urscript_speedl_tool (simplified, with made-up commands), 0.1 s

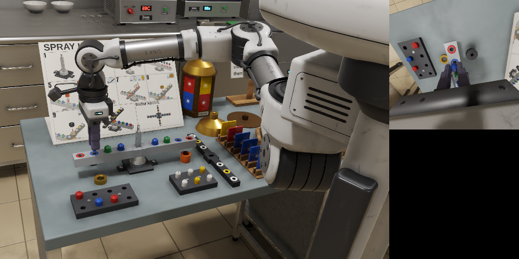R -209 494 836, 0 100 -1, -45 1 89, 15. Base. Camera 590, 4 46 89, 100 -9 0

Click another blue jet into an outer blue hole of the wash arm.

speedl(in_tool([0.000, 0.000, 0.000, 0.00, 0.00, 0.00]), a=5)
rq_move(254)
set_base([0.000, 0.000, 0.00])
